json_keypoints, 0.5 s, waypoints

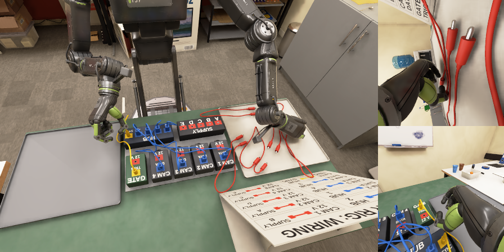R 526 -168 128, 57 28 -77, 65 -73 21, 12, tips 17 28 106, 17 66 108, 6 44 74, -10 40 66, -21 39 60. L 528 518 12, -48 59 -64, -77 -63 -1, 13, tips 16 -27 106, 17 -67 107, 6 -43 74, -10 -40 66, -22 -39 60. Base. Camera 847 -27 625, -54 16 -82, 21 98 5
{"right": {"points": [457.3, -201.4, 221.1, 515.1, -156.0, 125.0, 535.9, -179.4, 131.8], "thumb": [17.2, 27.7, 106.2], "index": [17.4, 65.9, 107.7], "middle": [6.1, 43.5, 73.7], "ring": [-9.9, 40.1, 65.8], "little": [-21.1, 39.4, 59.7]}, "left": {"points": [586.1, 447.0, 89.0, 515.5, 508.0, 11.7, 540.7, 528.7, 11.9], "thumb": [16.3, -27.5, 105.5], "index": [17.4, -67.0, 107.4], "middle": [5.9, -43.2, 74.0], "ring": [-9.8, -40.4, 66.0], "little": [-21.6, -39.2, 59.7]}, "base": [0.0, 0.0, 0.000]}

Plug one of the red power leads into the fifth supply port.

{"right": {"points": [457.7, -200.9, 220.5, 515.4, -155.1, 124.4, 536.4, -178.8, 131.2], "thumb": [17.2, 27.6, 106.1], "index": [17.3, 65.8, 107.6], "middle": [5.7, 43.9, 73.3], "little": [-20.8, 39.4, 59.8]}, "left": {"points": [584.4, 449.0, 86.7, 513.8, 510.3, 9.7, 539.4, 531.1, 9.9], "thumb": [18.5, -28.1, 107.5], "index": [17.4, -64.0, 107.4], "middle": [5.8, -43.4, 74.6], "ring": [-9.9, -40.5, 66.5], "little": [-21.4, -38.4, 59.4]}, "base": [-0.1, 0.7, 0.000]}
